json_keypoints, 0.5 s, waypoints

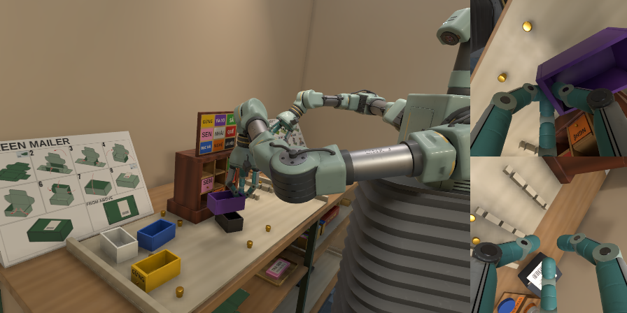R 523 -386 237, 55 31 -77, 83 -25 49, 24, tips 0 -20 146, 17 10 147, -17 10 146. L 541 48 142, 2 -1 -100, 71 70 1, 2, tips 0 12 146, 5 -5 145, -6 -5 144. Base. Camera 388 837 456, 22 -95 -24, -97 -24 9
{"right": {"points": [457.0, -423.0, 329.9, 504.8, -380.1, 226.1, 541.4, -391.2, 247.7], "thumb": [0.0, -20.0, 146.5], "index": [17.1, 9.9, 146.6], "middle": [-17.4, 10.0, 146.4]}, "left": {"points": [537.7, 48.9, 262.3, 548.3, 55.6, 142.4, 532.9, 40.4, 142.2], "thumb": [0.0, 11.7, 146.1], "index": [4.7, -5.2, 145.3], "middle": [-5.6, -5.4, 144.2]}, "base": [0.0, 0.0, 0.000]}

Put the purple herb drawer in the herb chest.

{"right": {"points": [457.0, -422.9, 329.9, 504.6, -380.0, 226.1, 541.5, -391.2, 247.9], "thumb": [0.0, -20.1, 146.5], "index": [17.0, 9.7, 146.3], "middle": [-17.1, 10.1, 146.9]}, "left": {"points": [515.9, -4.6, 315.3, 538.6, -9.6, 196.0, 500.6, -1.8, 194.8], "thumb": [0.0, -11.0, 131.8], "index": [-18.5, 11.7, 125.1], "middle": [17.1, 9.7, 125.3]}}
